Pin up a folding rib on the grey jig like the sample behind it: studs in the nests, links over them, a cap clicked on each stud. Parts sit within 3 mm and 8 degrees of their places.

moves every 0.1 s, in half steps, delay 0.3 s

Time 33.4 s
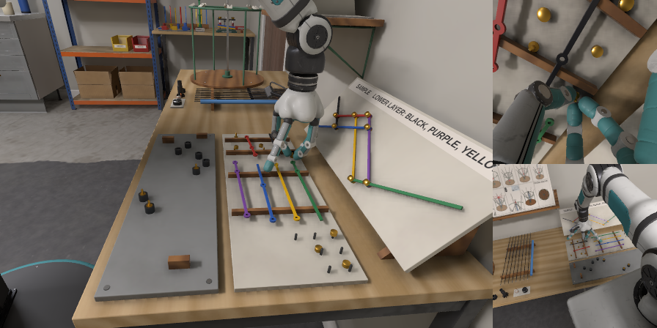C529 R530574400500600500596500471007t500489645i613463629m507509646r493509646l391464632e453446382

Rt500501500m499499499r501499499
Rt500504498i502499498m497497498r504496497l500500499
Rt500499500i502499498m499500500r501500500l499500499
Rt500503499m498498499r503498499l499500499
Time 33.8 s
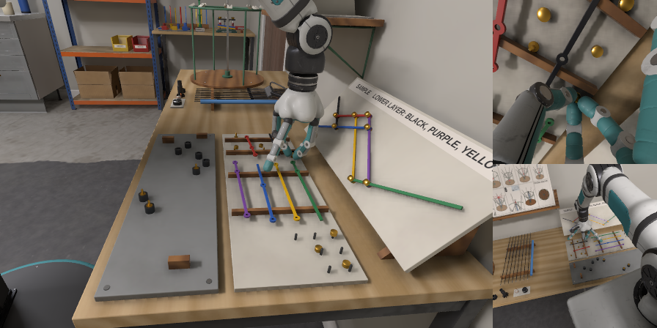C529 R530574400500600500596500471006t500490646i610465632m507509646r493508647l388464630e453446382

Rt500506497i498501501m495496497r505495497l501500501
Rt500508496i494502505m495495496r506494496l505501504
Ri493502506m495494496l507502505
Rt500503498i495502504m497496497r502498498l506502505
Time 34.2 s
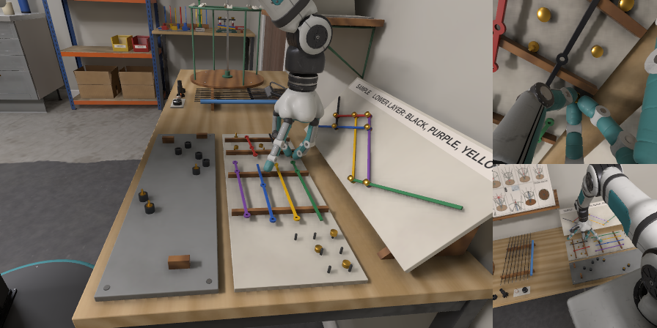C529 R530574400500600500596500471003t500491645i611464631m507508646r494507646l390465632e453446382

Ri497501502m497496498r501499499l506502504
R498490500t500502499m497497498l506502504
R498480498m498497498l503501502
R496468498i498501501r501499499l503501502
